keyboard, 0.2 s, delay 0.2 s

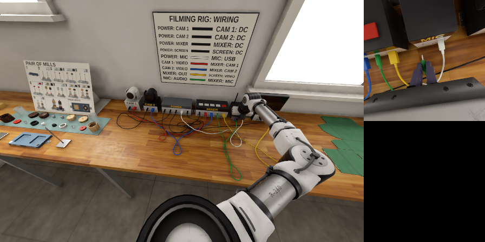R 361 558 588, 5 94 34, 99 -1 -12, 11. Base. Camera 1458, 0 70 72, 100 0 0

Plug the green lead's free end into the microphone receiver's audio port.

> d1 w9 x10
